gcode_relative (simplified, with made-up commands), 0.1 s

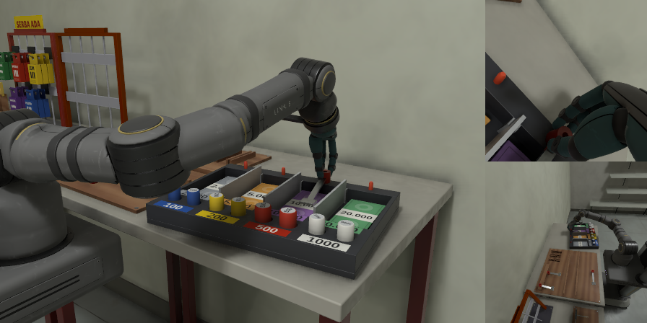R 512 -287 53, -1 -2 -100, 99 16 -2, 11, tips 12 30 105, 19 51 105, 2 56 106. Base. Camera -234 -670 324, 76 59 -29, 61 -79 -1

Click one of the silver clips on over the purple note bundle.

G91 G1 X0.3 Y-0.1 Z2.1 A0.0 B0.0 C0.0 S0.4
